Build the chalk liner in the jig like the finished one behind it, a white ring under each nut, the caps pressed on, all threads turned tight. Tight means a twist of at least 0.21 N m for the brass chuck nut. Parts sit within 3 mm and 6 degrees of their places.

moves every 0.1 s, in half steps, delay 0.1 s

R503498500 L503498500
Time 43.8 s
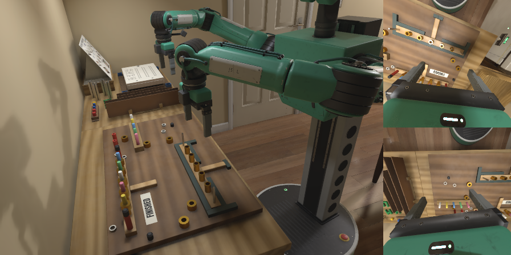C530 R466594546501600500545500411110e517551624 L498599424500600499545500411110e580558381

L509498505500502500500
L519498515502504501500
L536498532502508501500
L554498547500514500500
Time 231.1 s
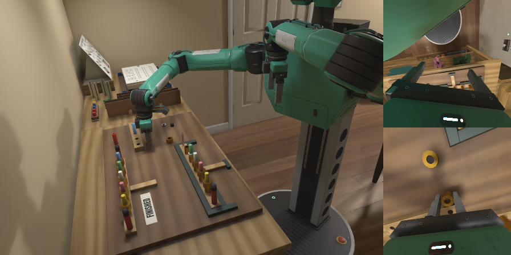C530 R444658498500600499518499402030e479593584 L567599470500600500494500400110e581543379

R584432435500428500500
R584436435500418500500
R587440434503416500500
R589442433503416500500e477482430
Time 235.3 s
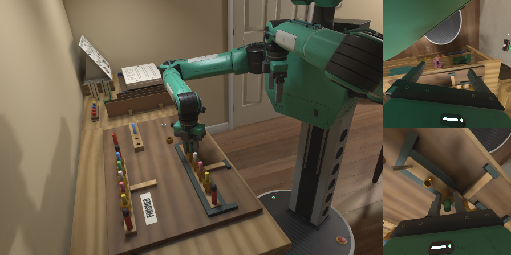C530 R490653462500600500587500450030e471598553 L567599470500600500494500400110e581543379

R505500494498620499500e501508493
R505500494498620499500e501506493
R504500493497622500500
R502500494497622500500
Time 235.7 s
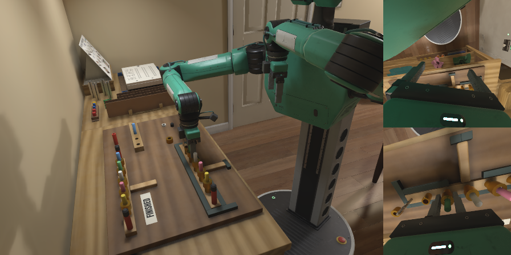C530 R490653462500600501515501401030e471599552 L567599470500600500494500400110e581543379

R501500493497620500500
R501500493497620500500
R499500494497620500500
R499500494496620502500
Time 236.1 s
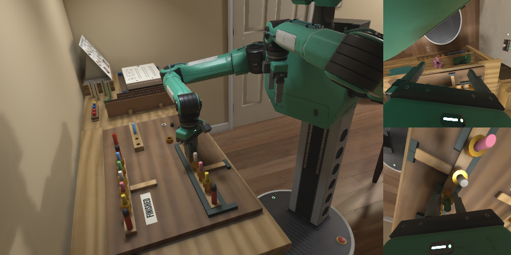C530 R490653461500600501432501427030e471602551 L567599470500600500494500400110e581543379

R498500496496620502500e502508501
R498498496496620502500
R497498497496622502500
R497498497497622500500
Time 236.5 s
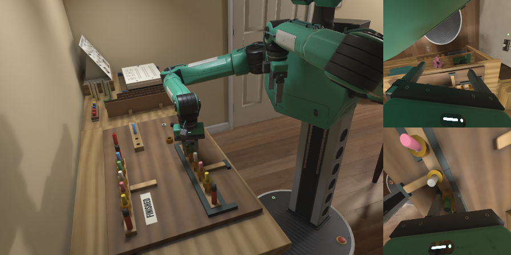C530 R489653461501600501400501508030e472604551 L567599470500600500494500400110e581543379

R498498499499620502500
R497498500499620502500
R499498502499620502500e503510500
R499498502499622502500
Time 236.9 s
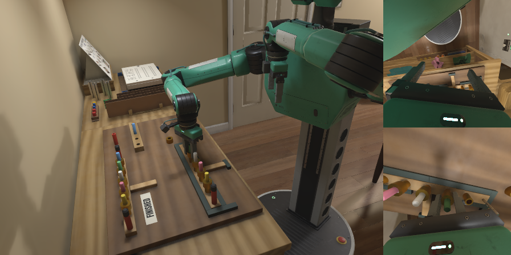C530 R488653461501600500444500583030e472607552 L567599470500600500494500400110e581543379

R500498503497622500500
R502498501499620502500
R503498503499620502500
R504498501497620500500e504512501
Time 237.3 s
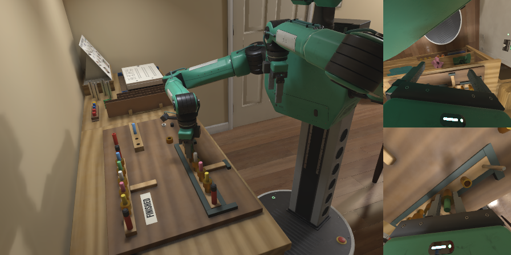C530 R488653462501600501530499595030e473610552 L567599470500600500494500400110e581543379

R504498501499612502500
R503498500499572502500
R501498498499530502500
R501498498499508502500
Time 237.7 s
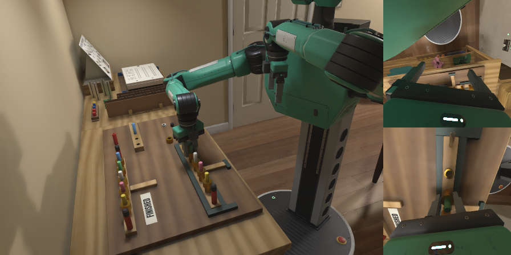C530 R489653462501600501587499549030e474613552 L567599470500600500494500400110e581543379

hold
hold
R501498498499500502510
R501498498499500502508
